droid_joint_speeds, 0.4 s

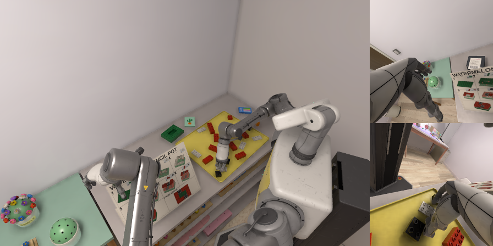R joints 8 71 -40 137 80 -56 -48, 336 -251 821, 0 0 -100, -14 99 0, 25, tips 15 22 122, 17 79 123, 7 47 80, -11 44 72. L joints 62 70 -29 124 71 -98 59, 606 296 1238, 0 0 -100, -100 0 0, 104, tips 9 10 133, 25 -112 135, 6 -113 135, -11 -113 131. Torso joints 762. Base. Camera 198 563 1913, 31 -67 -68, -91 -41 -1

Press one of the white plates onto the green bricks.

[-0.01, -0.04, -0.03, -0.04, -0.04, 0.01, -0.02, 0.86, 0.004, 0.014, -0.001, 0.003, -0.013, 0.000, 0.000, 0.000, 0.000, 0.000, 0.000, 0.000, 0.00, 0.00, 0.00, 0.00, 0.00, 0.00, 0.00, 0.00, 0.000, 0.000, 0.000, 0.000, 0.000, 0.000, 0.000, 0.000, 0.000, 0.000, 0.000, 0.000, 0.000, 0.000, 0.000, 0.000]
